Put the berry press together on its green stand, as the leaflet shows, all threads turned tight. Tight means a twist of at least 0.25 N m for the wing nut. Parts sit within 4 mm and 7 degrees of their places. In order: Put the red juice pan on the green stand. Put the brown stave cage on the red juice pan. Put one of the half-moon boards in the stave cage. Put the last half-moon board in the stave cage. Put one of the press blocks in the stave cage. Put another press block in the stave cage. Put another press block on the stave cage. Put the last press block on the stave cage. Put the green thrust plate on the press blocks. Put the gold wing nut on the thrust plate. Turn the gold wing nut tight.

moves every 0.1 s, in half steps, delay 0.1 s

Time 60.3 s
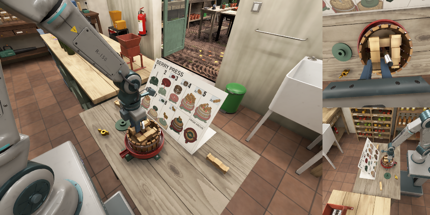C542 R470615346500600500566500425021e432486308

R501512498
R500512500
R500512500
R500510500
hold
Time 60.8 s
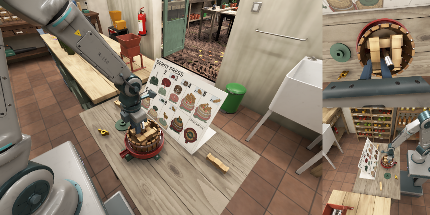C542 R470618346499600499566500425021e433488310

hold
R500500500500500500510
R500500500500500500506
hold
R500500500
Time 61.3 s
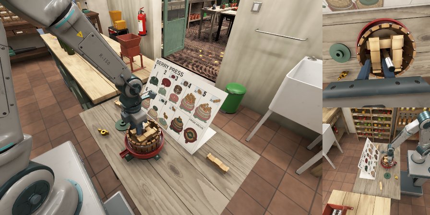C542 R470618346499600499566500425027e434488311

hold
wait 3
R500476500
R500450500500498500500
R501424498501492498500
R507410497500486500500
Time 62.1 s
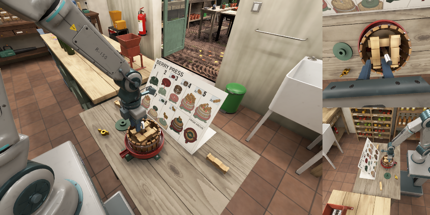C542 R470611346499600499567500426027e432486306

R522402493500478500500
R539406490498470499500
R556430486498464499500
R570458481499462502500
R578486479499462502500
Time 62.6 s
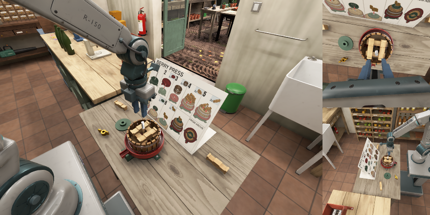C542 R477590344500600499582500442027e429482291

R578504479500462500515
R575518480500462500500
R577524478501460498500
R578528479501460498500
R577528481500462500500
